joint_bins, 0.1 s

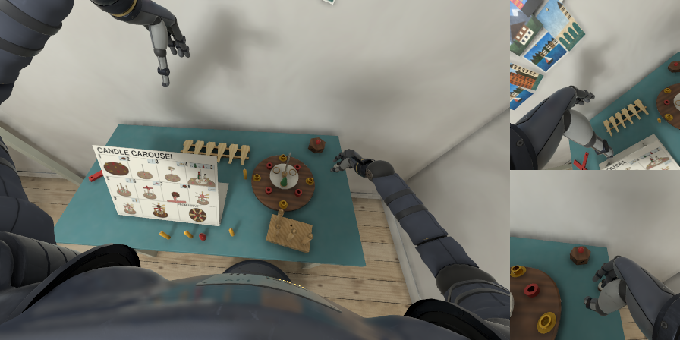R joints 20 36 -32 82 35 -40 46, 601 -251 93, 12 41 -90, 97 -25 2, 20, tips 15 23 124, 15 72 126, 7 44 74, -10 41 65, -21 39 60. L joints 88 58 -57 116 71 -97 51, 514 255 515, 0 0 -100, -100 0 0, 96, tips 15 12 123, 21 -106 124, 4 -106 125, -13 -107 122, -28 -104 102. Torso joints 816. Base. Camera 118 10 753, 52 8 -85, 15 -99 0

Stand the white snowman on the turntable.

135 129 125 114 143 134 114 53 128 128 128 128 128 128 128 128 128 128 128 128 128 128 128 128 128 128 128 128 128 128 255 128 128 128 128 128 128 128 128 128 128 128 128 128 128 128 128 128 128 128
